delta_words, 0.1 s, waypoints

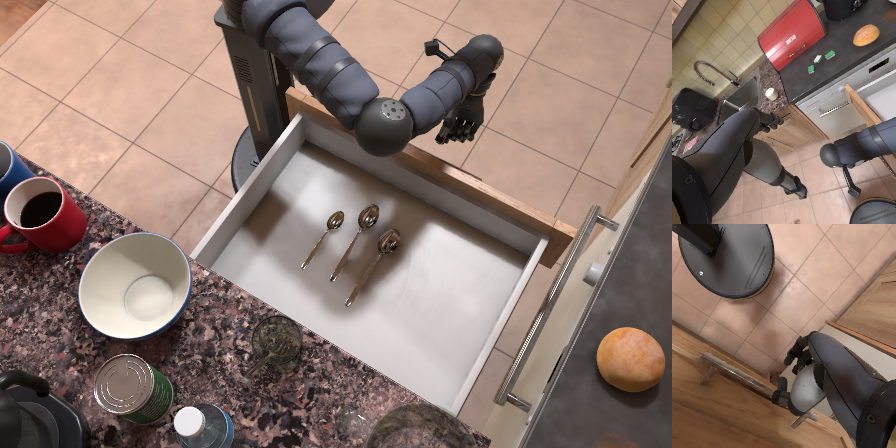R 178 1168 714, -43 57 -70, 30 82 49, 10, tips 17 29 106, 18 65 108, 7 43 74, -10 40 66, -22 39 59. L 238 731 823, 0 100 0, -91 0 42, 96, tips 15 12 123, 21 -106 124, 4 -106 125, -13 -107 122, -28 -104 102. Camera 2063, -3 91 42, 100 3 0

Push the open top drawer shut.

R left 6 near 9 tipaway 0 close 6t500504500i500496500m500500500r500500500l500500499 L right 0
